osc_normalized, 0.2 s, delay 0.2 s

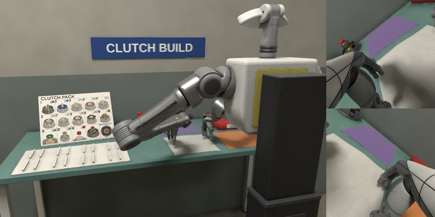R 469 55 39, 1 -1 -100, 100 0 1, 65, tips 12 10 134, 26 92 135, 7 92 136, -11 44 71. L 467 269 38, 1 0 -100, -100 0 -1, 65, tips 12 -10 134, 26 -91 136, 7 -91 135, -11 -43 71. Base. Camera -825 635 564, 94 -23 -25, -24 -97 0

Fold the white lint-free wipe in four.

[0.000, 0.000, 0.000, 0.000, 0.000, 0.000, -0.26, 0.000, 0.000, 0.000, 0.000, 0.000, 0.000, 0.000, 0.000, 0.000, 0.000, 0.000, 0.000, 0.006, -0.017, -0.001, 0.000, 0.000, 0.000, -0.25, 0.000, 0.000, 0.000, 0.000, 0.000, 0.000, 0.000, 0.000, 0.000, 0.000, 0.000, 0.000, 0.000, 0.000, 0.000]
